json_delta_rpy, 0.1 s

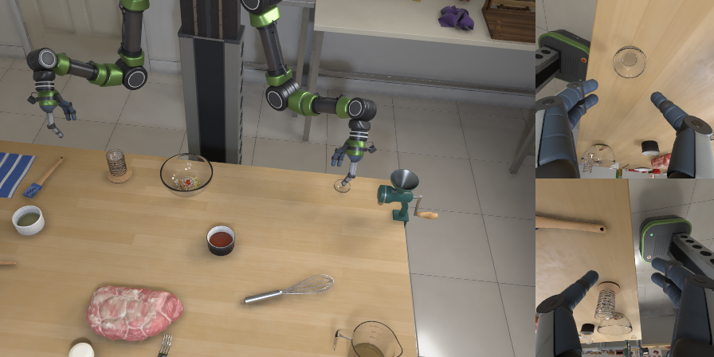R 411 -410 132, 0 26 -97, -100 0 0, 74, tips 0 -46 145, 12 44 146, -12 45 147. L 408 569 90, 9 -25 -96, 94 35 0, 73, tips 0 46 146, 12 -44 146, -12 -45 147. Base. Camera 1695 442 1412, -67 -7 -74, -15 99 5

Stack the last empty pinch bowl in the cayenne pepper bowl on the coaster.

{"right": {"position": {"x": 0.0, "y": 0.3, "z": 0.1}, "grip": 0.59}, "left": {"position": {"x": 0.0, "y": 2.2, "z": -2.2}, "rotation": {"roll": 0.0, "pitch": -0.1, "yaw": 0.2}}}
